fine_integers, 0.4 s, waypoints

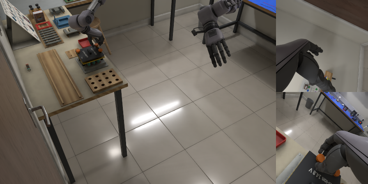R 215 -414 901, 0 0 -100, -81 59 0, 27, tips 15 26 125, 22 68 125, 5 68 126, -11 40 66, -27 38 59. L 480 332 1119, 34 53 -78, -92 2 -39, 96, tips 15 12 123, 26 -105 124, 5 -106 125, -16 -106 122, -40 -102 103. Base. Camera 1427 305 1778, -68 -25 -69, -32 95 -2
21507,-41448,90094,-14224,27963,-10,2729,1523,2586,12458,2235,6800,12523,500,6830,12578,-1135,4048,6562,-2708,3780,5948,48004,33224,111906,-18256,16621,1466,9600,1503,1198,12309,2592,-10542,12444,500,-10619,12530,-1612,-10633,12168,-3972,-10202,10318,0,0,0

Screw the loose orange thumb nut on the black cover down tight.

21449,-41518,90134,-14105,28125,-42,2276,1523,2986,12458,2235,6550,12523,500,6430,12578,-1140,4041,6490,-2713,3778,5888,48028,33247,111891,-18257,16623,1462,9600,1500,1195,12310,2592,-10540,12445,500,-10616,12531,-1612,-10633,12168,-3972,-10201,10319,6,-5,0
